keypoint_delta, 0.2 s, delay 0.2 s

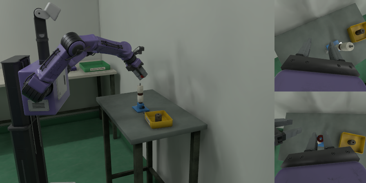R 28 409 1620, 53 77 37, 58 -1 -81, 23. L 20 462 1763, 60 79 -15, -25 0 -97, 58. Base. Camera 1485, -1 30 95, 100 2 0

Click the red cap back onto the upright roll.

R484534524514500481487501519 L500500500500500500500500500 B500500500
